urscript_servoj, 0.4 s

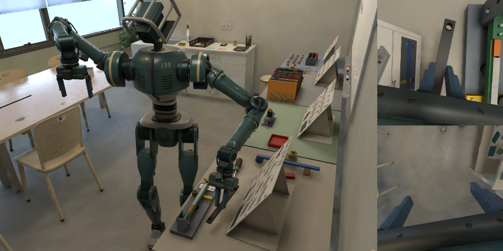R joints -20 138 36 107 -45 84 -142, 390 -253 483, 0 0 -100, 0 100 0, 110. L joints 40 59 -62 88 -120 52 4, 510 359 76, 37 -8 -93, -41 -91 -9, 20. Torso joints 493. Base. Camera 1439 435 925, -87 -18 -46, -19 98 -3
servoj([-0.3419, 2.4094, 0.6359, 1.8603, -0.7877, 1.4704, -2.4762]) # right
rq_move(0) # right
servoj([0.7050, 1.0338, -1.0816, 1.5418, -2.0991, 0.9087, 0.0768]) # left
rq_move(209) # left
set_torso([0.493])
set_base([0.000, 0.000, 0.0000])

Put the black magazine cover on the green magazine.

servoj([-0.3428, 2.4104, 0.6362, 1.8593, -0.7874, 1.4703, -2.4765]) # right
servoj([0.8837, 1.0539, -1.1318, 1.6624, -1.9859, 1.2203, -0.4356]) # left
rq_move(227) # left
